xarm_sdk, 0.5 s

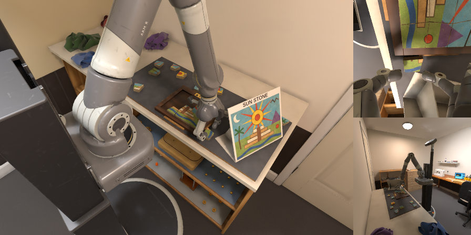R 438 -90 847, 6 -17 -98, 100 8 4, 43, tips 0 -34 158, 30 125 157, 0 32 160, -30 125 157. Base. Camera -64 -411 1570, 46 49 -74, 75 -66 3
arm.set_servo_cartesian([438.1, -89.5, 846.6, 177.5, 9.8, 94.3])
arm.set_gripper_position(238)
arm.move_thumb(0.0, -33.9, 158.1)
arm.move_index(30.3, 125.0, 156.8)
arm.move_middle(0.0, 32.0, 160.3)
arm.move_ring(-30.3, 124.6, 157.1)
base.move(0.0, 0.0, 0.0)

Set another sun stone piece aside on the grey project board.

arm.set_servo_cartesian([438.5, -89.6, 826.5, 177.3, 9.8, 94.3])
arm.set_gripper_position(115)
arm.move_thumb(0.0, -29.3, 158.0)
arm.move_index(30.3, 125.0, 156.7)
arm.move_middle(0.0, 26.1, 160.0)
arm.move_ring(-30.3, 124.6, 156.1)
base.move(0.1, 0.0, 0.0)
